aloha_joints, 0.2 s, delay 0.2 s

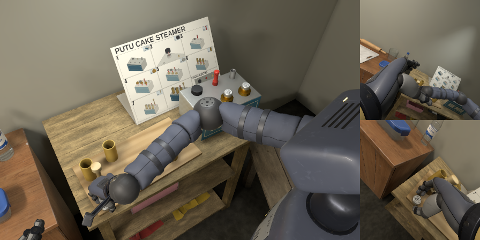R joints 78 -2 -93 83 42 -86 92, 537 124 34, 0 0 -100, 100 -6 0, 37, tips 15 20 124, 24 72 126, 6 73 125, -10 40 66, -22 39 60. L joints 28 42 49 133 100 -97 73, 349 292 401, 22 -92 -32, -97 -18 -15, 96, tips 15 12 123, 21 -106 124, 4 -106 125, -13 -107 122, -28 -104 102. Torso joints 623. Camera 133 315 859, 38 -54 -75, -80 -59 2
[0.488, 0.737, 0.848, 2.329, 1.749, -1.687, 1.281, 1.00, 0.015, 0.012, 0.123, 0.021, -0.106, 0.124, 0.004, -0.106, 0.125, -0.013, -0.107, 0.122, -0.028, -0.104, 0.102, 1.367, -0.040, -1.630, 1.451, 0.731, -1.507, 1.611, 0.39, 0.015, 0.020, 0.124, 0.024, 0.072, 0.126, 0.006, 0.073, 0.125, -0.010, 0.040, 0.066, -0.022, 0.039, 0.060, 0.623]

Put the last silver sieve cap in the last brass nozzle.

[0.489, 0.738, 0.847, 2.328, 1.749, -1.686, 1.281, 1.00, 0.015, 0.012, 0.123, 0.021, -0.106, 0.124, 0.004, -0.106, 0.125, -0.013, -0.107, 0.122, -0.028, -0.104, 0.102, 1.343, -0.038, -1.620, 1.446, 0.706, -1.504, 1.595, 0.24, 0.015, 0.026, 0.124, 0.024, 0.063, 0.126, 0.006, 0.066, 0.125, -0.010, 0.040, 0.066, -0.021, 0.039, 0.060, 0.623]
